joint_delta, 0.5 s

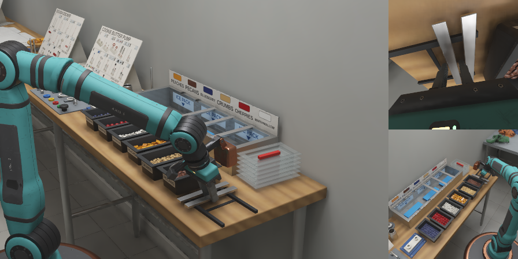R joints -12 -5 117 18 56 -59, 611 172 22, 16 30 -94, -88 47 -1, 27. Camera 1153 -1058 782, -40 83 -38, 90 43 -1

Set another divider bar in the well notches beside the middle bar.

R499495487496517508483
